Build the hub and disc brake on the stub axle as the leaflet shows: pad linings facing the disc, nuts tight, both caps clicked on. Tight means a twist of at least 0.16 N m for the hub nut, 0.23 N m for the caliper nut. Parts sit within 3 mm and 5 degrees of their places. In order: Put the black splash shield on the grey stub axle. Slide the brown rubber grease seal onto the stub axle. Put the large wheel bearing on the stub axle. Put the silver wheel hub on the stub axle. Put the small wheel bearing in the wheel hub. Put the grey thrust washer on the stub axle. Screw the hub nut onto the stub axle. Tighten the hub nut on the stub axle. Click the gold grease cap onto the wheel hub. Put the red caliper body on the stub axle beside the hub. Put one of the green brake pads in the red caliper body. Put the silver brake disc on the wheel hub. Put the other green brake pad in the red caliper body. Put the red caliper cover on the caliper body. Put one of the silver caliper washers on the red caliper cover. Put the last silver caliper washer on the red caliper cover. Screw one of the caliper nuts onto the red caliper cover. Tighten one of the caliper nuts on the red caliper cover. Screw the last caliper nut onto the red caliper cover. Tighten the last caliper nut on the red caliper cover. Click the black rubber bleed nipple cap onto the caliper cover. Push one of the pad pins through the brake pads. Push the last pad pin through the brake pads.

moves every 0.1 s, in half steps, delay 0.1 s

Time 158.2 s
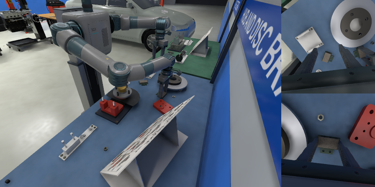C538 R545648438500600500442500419066e476579389 L537610494500600500563500422071e552553576

R461400463500464500500
R432396437500448500500
R410404413500434500500
R388420396501422503500
R378434388501416503500
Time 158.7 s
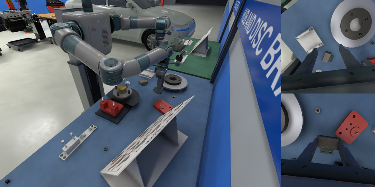C538 R533630427501600500473500404066e466568374 L537610494500600500563500422071e552553576

R368442392501410503500
R360446398499408502500
R350448411499406502500
R344450422499406502500
R337450438501408503500
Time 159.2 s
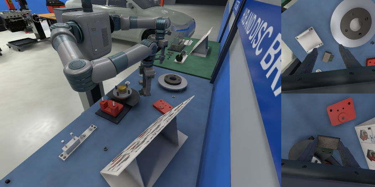C538 R506620408501600500533499406066e440562354 L537610494500600500563500422071e552553577

R331452451501410503500
R327458463499414502500
R327466471499420502500
R342492476499432502500
R365520483501444504500e374502473
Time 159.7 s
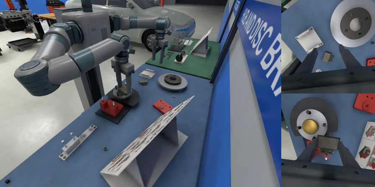C538 R474613400502600500579499438066e411558343 L537610494500600500563500422071e552553576

R407552490501462504500
R447570496
R479568500499490502500
R493556502
R497532501
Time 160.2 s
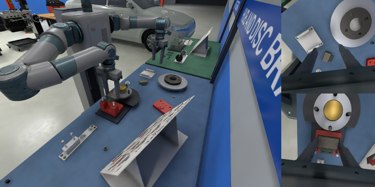C538 R463624398500600500588500452066e400563342 L537610494500600500563500422071e552553576

R497514501
hold
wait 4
R499496504
hold
hold
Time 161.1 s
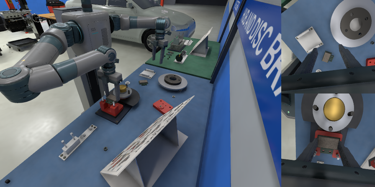C538 R463627398500600500588500453066e400564342 L537610494500600500563500422071e552553576

hold
R499498502
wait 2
R499498502
R501500504
R501502504500502500500
R501508503
R499510502
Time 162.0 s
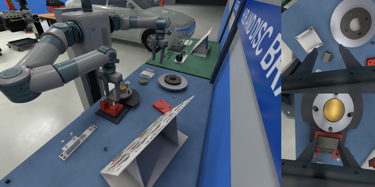C538 R463627399500600500588500452066e400564342 L537610494500600500563500422071e552553576

R499512502
R497514501
R497512501
R497512501
R499512502
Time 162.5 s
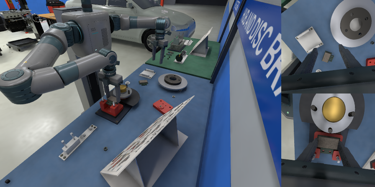C538 R463630399500600500588500452066e400566343 L537610494500600500563500422071e552553576

R499512502
R499514502
R497514501
R497514501
R497512501
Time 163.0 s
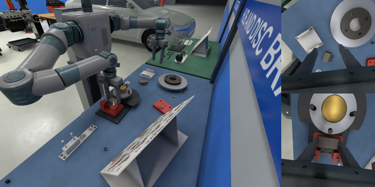C538 R463634399500600500588500452066e400568343 L537610494500600500563500422071e552553576

R499512502
R499512502
R499512502
R497512501
R497514501
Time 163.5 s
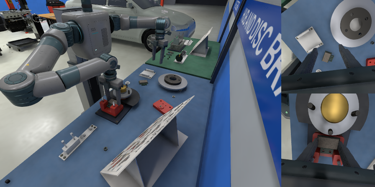C538 R463637399500600500588500452066e399569343 L537610494500600500563500422071e552553576

R497510501
R497506501
hold
hold
R499498502500500500500
hold
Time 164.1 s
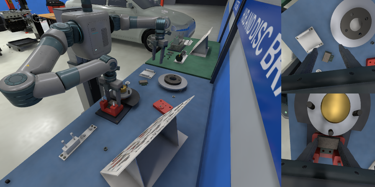C538 R463638399500600500588500452066e399570343 L537610494500600500563500422071e552553576

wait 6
R497496501500500500514
R497498501
hold
R497486501 L510504503497498501500
R499466502 L529512507495496503500
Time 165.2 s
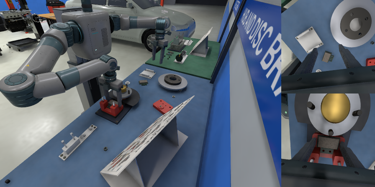C538 R463638399500600500588500452080e399570343 L537610494500600500563500422071e552553577

R499432502 L553524512490490505500
R499402502 L574536517485484508540
R512380510502500501500 L588542519482480511540
R528372519504500499500 L593544519479478512540
R560390538507500498500e579452508 L591542516479476512521
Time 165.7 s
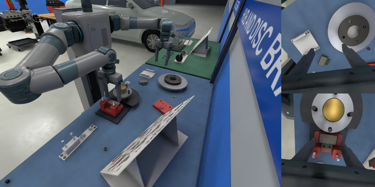C538 R464623399501600501588500452080e402562342 L549616496495600492569498428116e549559586

R592422554510500495540e607468519 L589542515479476514500
R615460567513500493540e623490528 L588542515479476514500
R629490576513500493537e626510533 L587542517479476514500
R632508579515498492500e625522543 L589544517481476515500
R634520580516500490500e615530547 L589546517481478515500
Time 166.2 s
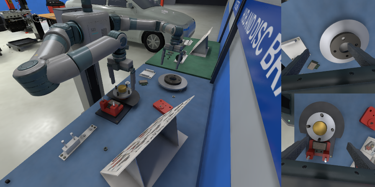C538 R483611410504600507588501452128e424559347 L567624498487597477580497440128e546565594

R634528580516500490500 L585548516483480515500
R635532578516500488500 L577548514483482514500
R635532578516500488500 L558546510489486509500
R633532577518500489500 L536542507
R633532577518500489500 L518528503497496501500
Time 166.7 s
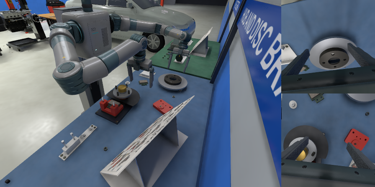C538 R510616425509598518588501452128e445566357 L582634501480592466587500451128e545571593

R633532577516500488500 L506516502
R633534577516500488500
R634536575516500488500 L498500499
R628542574514500488500
R621548567514502490500
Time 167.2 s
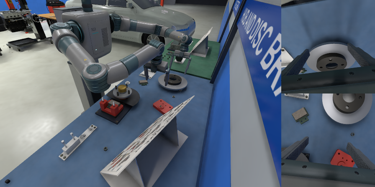C538 R537623440514595529588502453128e461573371 L584637501481592465588500452128e545572593

R605554558511502491500
R584558547509502492500
R557558532
R533552516504500495500
R515538507
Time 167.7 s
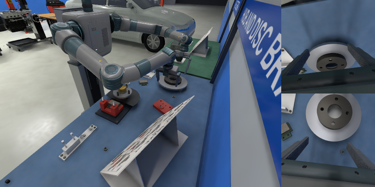C538 R555633450518592535588501452128e470580383 L584637501481592465588500452128e545572593

R504522501501500496500
hold
hold
hold
hold
